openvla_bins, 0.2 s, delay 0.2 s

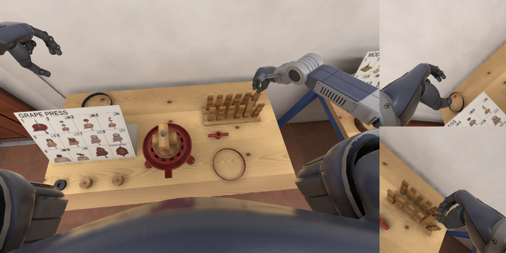R 290 -161 704, 1 47 88, -20 -86 46, 4, tips 15 38 124, 24 56 125, 7 56 125, -10 41 63, -22 40 58. L -376 -175 443, 2 26 97, -12 96 -25, 52, tips 15 -13 124, 24 -80 126, 6 -80 125, -10 -40 66, -21 -39 60. Base. Head -5 65. Camera 844, 0 -42 -91

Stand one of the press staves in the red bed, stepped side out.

134 134 157 121 133 135 48 128 127 128 128 129 128 128 129 128 128 128 129 129 128 129 128 128 128 128 128 128 139 128 128 128 128 128 128 128 128 128 128 128 128 128 128 128 128 128 128 128 128
